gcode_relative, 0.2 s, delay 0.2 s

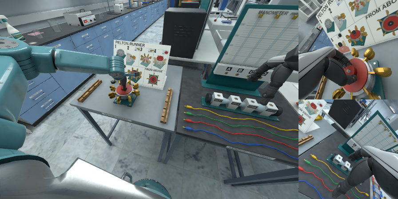R 496 -222 1147, 0 0 -100, 100 0 0, 96, tips 15 -12 123, 21 106 124, 4 106 125. L 547 338 954, -1 1 -100, -79 -61 0, 28, tips 15 -25 124, 21 -68 125, 4 -69 125. Base. Camera 141 27 1368, 64 23 -74, 34 -94 0

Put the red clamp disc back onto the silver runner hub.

T2 G91 G1 X0.0 Y0.0 Z0.0 A0.0 B0.0 C0.0 S29.8
T2 M100 (thumb) -1.4 11.8 2.5
T2 M100 (index) 0.4 -7.3 1.9
T2 M100 (middle) -0.2 -5.2 1.5
